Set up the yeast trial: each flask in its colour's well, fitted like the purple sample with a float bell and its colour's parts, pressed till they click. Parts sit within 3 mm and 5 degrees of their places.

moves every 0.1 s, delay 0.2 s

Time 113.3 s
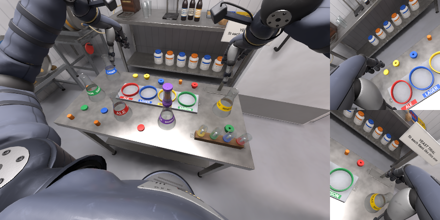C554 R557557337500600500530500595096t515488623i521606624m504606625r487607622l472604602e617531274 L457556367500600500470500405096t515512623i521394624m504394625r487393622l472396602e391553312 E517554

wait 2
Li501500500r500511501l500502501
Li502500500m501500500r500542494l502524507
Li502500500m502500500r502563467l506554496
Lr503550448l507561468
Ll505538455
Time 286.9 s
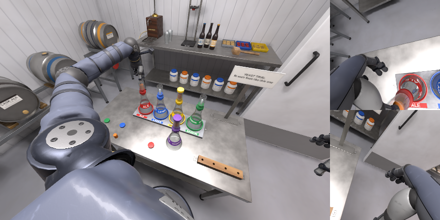C548 R620585279500600500564500577096t515488623i521606624m504606625r487607622l472604602e630550184 L464604410503593463505463407072t515497624i524410625m506410625r490460566l479461560e417558340 E539548

L501488499
L500490499501500501500t500494500i500504500m500504500
L500489497507500501500t500493500i500505500m500505500
L500488494514500501500m500505500
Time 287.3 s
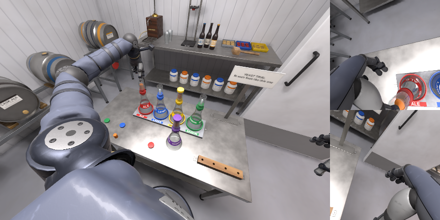C548 R620585279500600500564500577096t515488623i521606624m504606625r487607622l472604602e630550184 L465599410503593463506463407072t515497624i524410625m506410625r490460566l479461560e418557340 E539548

L500489489518500501500i499501500m500501500
L500490486519500501500t500493500i499503500m500503500r500500499l500500499
L501492486517500501500t500498500i500501500m500501500r499500500l500499500
L501494489514500501500t500494500i500504500m500504500r500500499l500500499
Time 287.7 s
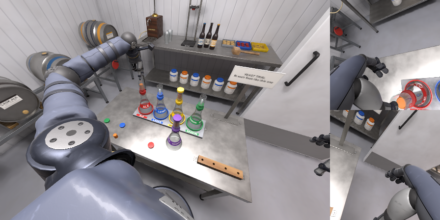C548 R620585279500600500564500577096t515488623i521606624m504606625r487607622l472604602e630550184 L464595409502597476506476403061t515491624i524414625m506415625r490460566l479461560e411555335 E539548

L501498494508500500500t500503500i500501500m500501500r500500501l500500501
hold
L500500500500500500500m500499500
L500500500
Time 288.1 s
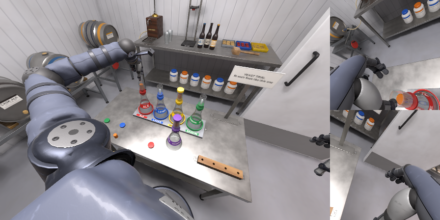C548 R620585280500600500564500577096t515488623i521606624m504606625r487607622l472604602e630550184 L465592404500600500506500400053t515486624i524417625m506418625r490460565l479461559e403552329 E539548

L500498500t500500501
L500491499
L501481498t500499500m500501500
L502471492499502501500
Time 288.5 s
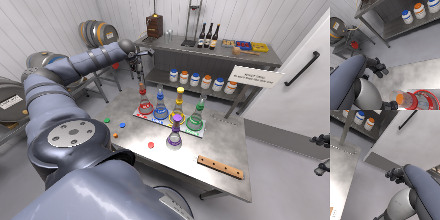C548 R620585279500600500564500577096t515488623i521606624m504606625r487607622l472604602e630550184 L465592404500600500506500400057t515490624i523417625m506417625r490460566l479461560e403552329 E539548

L503468485499504501500
L505477476500508500500
L505490467500512500500
L506507459500516500500
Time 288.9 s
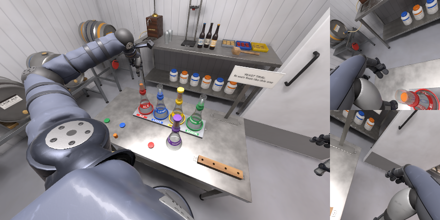C548 R620585279500600500564500577096t515488623i521606624m504606625r487607622l472604602e630550184 L466582401500600500503500400056t515489624i523417625m506418625r490460566l479461560e403551329 E539548

L506520456500518500500
L505531457499519500500
L504537460499519499500e481490469
L503542464499519499500e484493472
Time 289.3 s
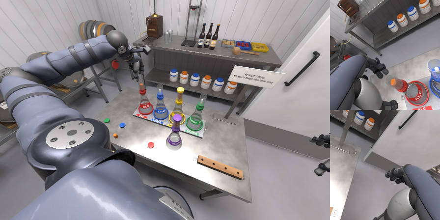C548 R620585279500600500564500577096t515488623i521606624m504606625r487607622l472604602e630550184 L468583385499600501482500402056t515489624i523417625m506418625r490460566l479461560e395547319 E539548

L502543467500519499500
L501545469500519500500
L501546470499518500500
L502546470499518500500
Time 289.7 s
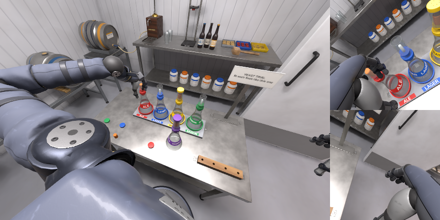C548 R620585279500600500564500577096t515488623i521606624m504606625r487607622l472604602e630550184 L469600369500600500455500411056t515489624i523417625m506418625r490460566l479461560e388543307 E539548

L503546470500519500500
L505545469500519500500
L506544468500519500500
L508541466500518500500
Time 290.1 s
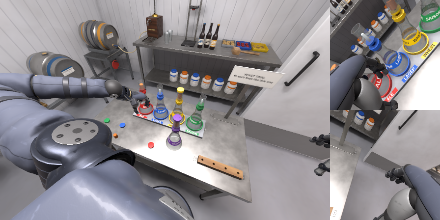C548 R620585279500600500564500577096t515488623i521606624m504606625r487607622l472604602e630550184 L470620356499600500433500426056t515489624i523417625m506418625r490460566l479461560e387541305 E539548

L511539464500518500500
L514537462499518499500
L515535462499518499500
L514531465500518500500
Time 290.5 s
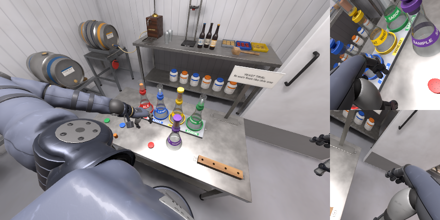C548 R620585279500600500564500577096t515488623i521606624m504606625r487607622l472604602e630550184 L473638342499600500415500447056t515489624i523417625m506418625r490460566l479461560e390544310 E539548

L513526470500516500500
L509519481500512500500
L504512490500509500500
L501506496
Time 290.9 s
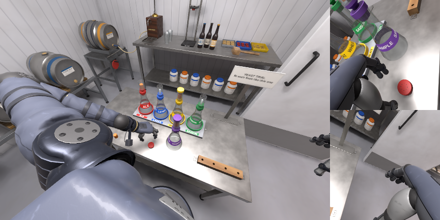C548 R620585279500600500564500577096t515488623i521606624m504606625r487607622l472604602e630550184 L479651327500600500404500471056t515489624i523417625m506418625r490460566l479461560e395551319 E539548

hold
hold
hold
hold
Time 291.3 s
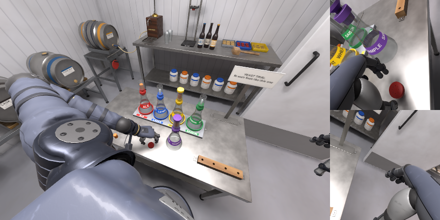C548 R620585279500600500564500577096t515488623i521606624m504606625r487607622l472604602e630550184 L480654324500600500402500478056t515489624i523417625m506418625r490460566l479461560e397553322 E539548

hold
hold
L500499500
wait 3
L500509501
L501517501t500498500i500503500m500502500
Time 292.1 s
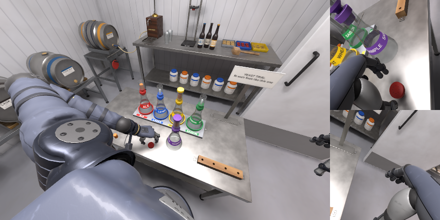C548 R620585279500600500564500577096t515488623i521606624m504606625r487607622l472604602e630550184 L480654324500600500402500478056t515489624i523417625m506418625r490460566l479461560e397553321 E539548

L501522500t500495500i500502500r500500499l500500499
L501522500t500497500i500503500m500503500
L500518500t500490500i500510500m500510500
L500512499t500489500i500512500m500512500
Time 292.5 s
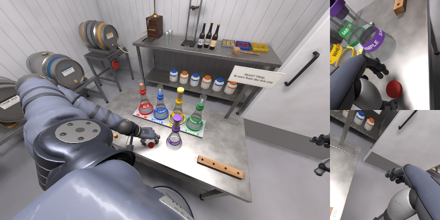C548 R620585279500600500564500577096t515488623i521606624m504606625r487607622l472604602e630550184 L480660324500600500402500478053t515487624i523419625m506419625r490460566l479461560e400556325 E539548

L500506499t500489500i500512500m500512500
Lt500499500i500501500m500500499
Lt501495499i500501499m500500499r500500499l501500499
Lt502490498i499503499m500502499r500500497l501500497
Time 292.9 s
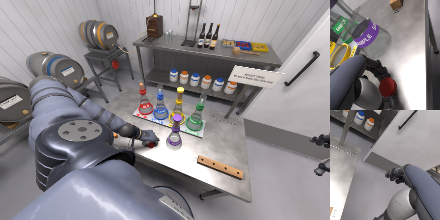C548 R620585279500600500564500577096t515488623i521606624m504606625r487607622l472604602e630550184 L481666324500600500402500478035t515479624i524428626m506429625r490460566l478461559e403559328 E539548

Lm500504499
Lt501489498i499506499m500506499r500500497l501500497
L500499500i500507499r500500497
L500493501m500506499l500500498
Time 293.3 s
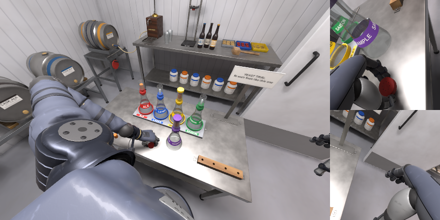C548 R620585279500600500564500577096t515488623i521606624m504606625r487607622l472604602e630550184 L481666324500600500402500478034t515477624i523428625m506429625r490460563l479461556e403559328 E539548

L499484502501498500500r500500497l500500498
L494471509501492500500
L487461518500486500500r500499497l500499498
L482459527500483500500e475476466
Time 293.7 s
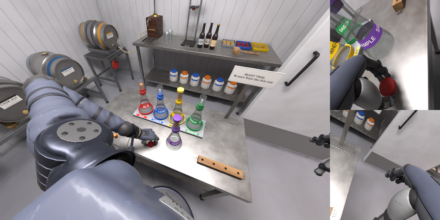C548 R620585279500600500564500577096t515488623i521606624m504606625r487607622l472604602e630550184 L480661325500600500403500476033t515478624i524429626m506429625r490460560l479461554e401557326 E539548

L481460533500481500500e479477467
L484460537500481500500r499499499l500499499e486479474
L486459538499482500500e490479479
L491457538499482500500
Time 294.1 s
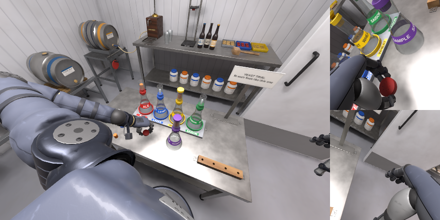C548 R620585280500600500564500577096t515488623i521606624m504606625r487607622l472604602e630550185 L473644338500600501412500452033t515478624i524429626m506429625r490459557l479460552e391547313 E539548

L495455536500483500500r500498499l500499499
L498453534500484500500
L499453533500484500500
L500453534500484500500
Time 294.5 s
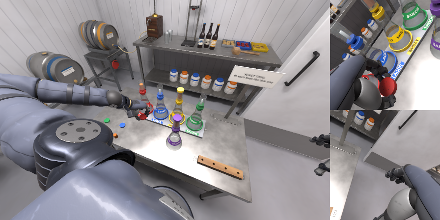C548 R620585279500600500564500577096t515488623i521606624m504606625r487607622l472604602e630550184 L470625353500600500427500432033t515478624i524429626m506430625r490458556l478458551e388540306 E539548

L502453534500485500500
L502454536500485500500
L501456538501485500500
L499460541501484500500
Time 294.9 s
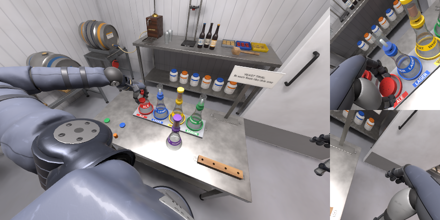C548 R620585279500600500564500577096t515488623i521606624m504606625r487607622l472604602e630550184 L470605368500600500445500417033t515478624i524429626m506430625r490457556l478458551e388540307 E539548

L496466544500483500500
L492476547500484500500
L490487546500487500500
L490499535501492500500
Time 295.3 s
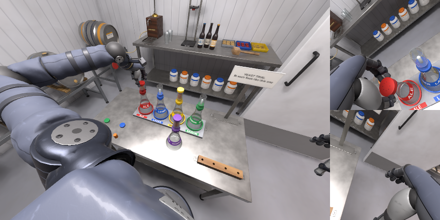C548 R620585279500600500564500577096t515488623i521606624m504606625r487607622l472604602e630550184 L469589386500600500466500406033t515478624i524429626m506430625r490457556l478458551e393545316 E539548

L492507522
L496507510
L499503502
hold
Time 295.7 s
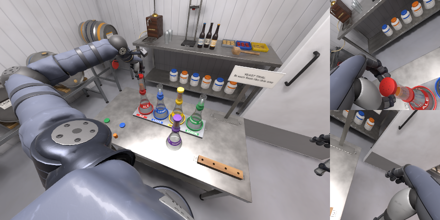C548 R620585279500600500564500577096t515488623i521606624m504606625r487607622l472604602e630550184 L466589399500600500475500403033t515478624i524429626m506429625r490457556l478458551e398549323 E539548

hold
L500500500
hold
L499503500t502485497i498508498m500507498
L498509500499500500500
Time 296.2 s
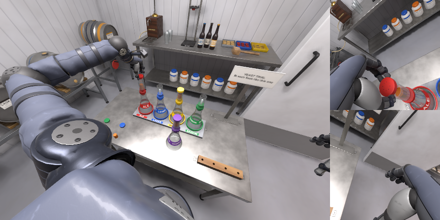C548 R620585279500600500564500577096t515488623i521606624m504606625r487607622l472604602e630550184 L466589399500600501475501403033t515478624i524429626m506430625r490457556l478458551e398549323 E539548

L498513500t502483496i498509498m500508498
L499512500i499509498
L500508500t502474492i499514497m500512496l501500501
L500506500t504463486i498520494m500518493
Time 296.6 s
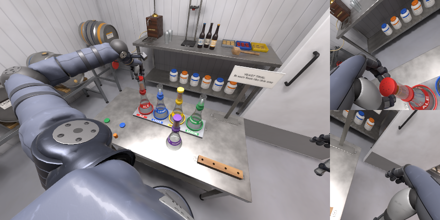C548 R620585279500600500564500577096t515488623i521606624m504606625r487607622l472604602e630550184 L465593399500600500475500403033t516478624i523430625m506430625r490457556l478458551e398549323 E539548

L500506500t504462486
L500507499t504462485i497521493m499519492
L500509499m499518493
L499512499
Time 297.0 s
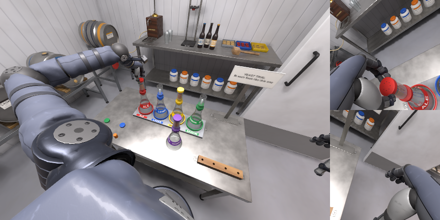C548 R620585279500600500564500577096t515488623i521606624m504606625r487607622l472604602e630550184 L465596399500600500475500403031t516477624i524430625m506431625r490457556l479458551e398549323 E539548

L498515500
L498518500
L498519500
hold
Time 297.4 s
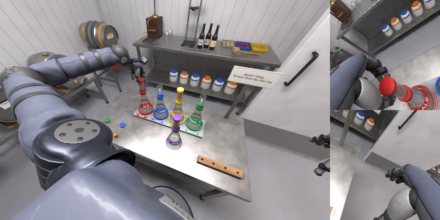C548 R620585280500600500564500577096t515488623i521606624m504606625r487607622l472604602e630550186 L465596400501600501475502403031t516476624i524430625m506431625r490457556l479458551e397548323 E539548

L499516500
L499512501
L499509501
L500506501
L500503501
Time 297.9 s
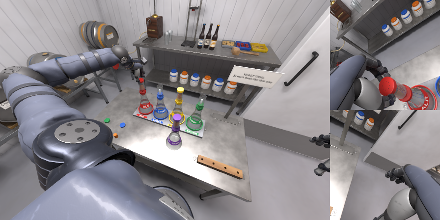C548 R620585280500600500564500577096t515488623i521606624m504606625r487607622l472604602e630550185 L465596400501600501475501403031t516476624i524430625m506430625r490457556l479458551e397548323 E539548

L500501501
L500499500
L500495500
L500492500
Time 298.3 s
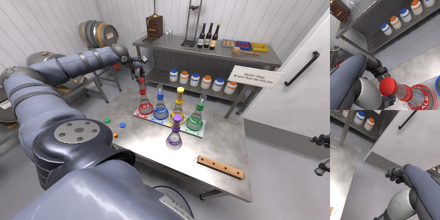C548 R620585280500600500564500577096t515488623i521606624m504606625r487607622l472604602e630550185 L465596399500600500475500403031t516476624i524430625m506431625r490457556l479458551e398549323 E539548

L500490500
L501492500
hold
L500498500
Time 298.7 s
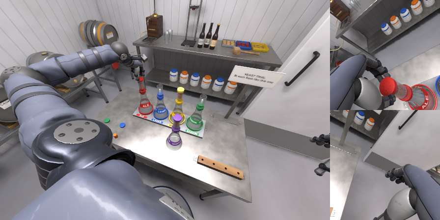C548 R620585279500600500564500577096t515488623i521606624m504606625r487607622l472604602e630550184 L465594399500600499475499403031t516476624i524430625m506431625r490457556l479458551e398548322 E539548

hold
hold
L500498499
hold
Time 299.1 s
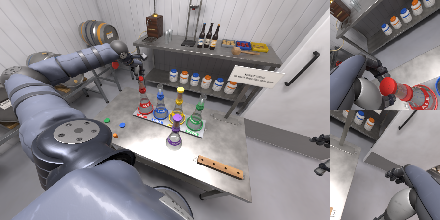C548 R620585279500600500564500577096t515488623i521606624m504606625r487607622l472604602e630550184 L465593399500600500475500403031t516476624i524430625m506431625r490457556l479458551e398549322 E539548

hold
hold
hold
hold
